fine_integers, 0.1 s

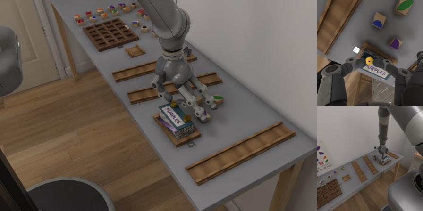R 579 -139 74, 0 0 -100, 56 -83 0, 16, tips 0 -22 159, 30 124 157, 0 17 161, -30 123 158. Camera 297 -844 723, 23 72 -66, 93 -36 -7
57885,-13945,7354,-30022,-9171,-52,1608,0,-2233,15862,3034,12395,15678,0,1705,16132,-3034,12317,15824

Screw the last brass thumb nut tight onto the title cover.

57732,-14021,7236,-31372,-2059,-23,127,0,-674,14898,3034,12423,15654,0,-622,14750,-3034,12263,15829
